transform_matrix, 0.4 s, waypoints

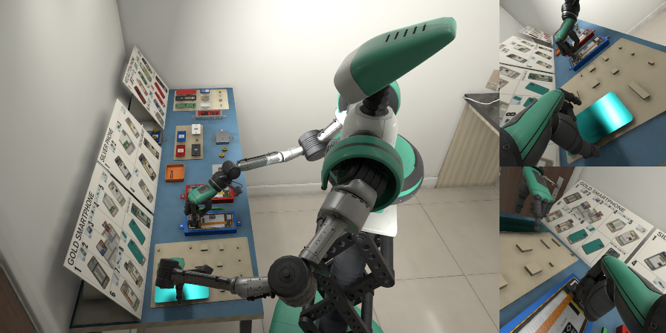R 529 80 889, 17 30 -94, 69 64 33, 0, tips 21 44 80, 18 47 124, 6 44 74, -10 40 66, -22 39 59. L 471 348 890, 1 0 -100, -38 93 -1, 61, tips 15 5 124, 15 -99 125, 7 -43 74, -10 -40 66, -21 -39 60. Base. Camera 88 1031 1941, 19 -76 -62, -97 -26 2
right matrix: -0.700 0.693 0.173 0.529 0.707 0.639 0.303 0.080 0.100 0.334 -0.937 0.889; gripper: 0.000; thumb: 0.021 0.044 0.080; index: 0.018 0.047 0.124; middle: 0.006 0.044 0.074; ring: -0.010 0.040 0.066; little: -0.022 0.039 0.059
left matrix: -0.926 -0.377 0.005 0.471 -0.377 0.926 -0.003 0.348 -0.004 -0.005 -1.000 0.890; gripper: 0.061; thumb: 0.015 0.005 0.124; index: 0.015 -0.099 0.125; middle: 0.007 -0.043 0.074; ring: -0.010 -0.040 0.066; little: -0.021 -0.039 0.060
base: 0.000 0.000 0.000

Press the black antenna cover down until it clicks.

right matrix: -0.700 0.692 0.175 0.529 0.707 0.639 0.304 0.081 0.098 0.337 -0.936 0.874; index: 0.017 0.048 0.124; ring: -0.010 0.040 0.067
left matrix: -0.932 -0.363 0.003 0.471 -0.363 0.932 -0.003 0.348 -0.001 -0.004 -1.000 0.890; index: 0.015 -0.098 0.125; ring: -0.010 -0.040 0.065; little: -0.022 -0.040 0.059
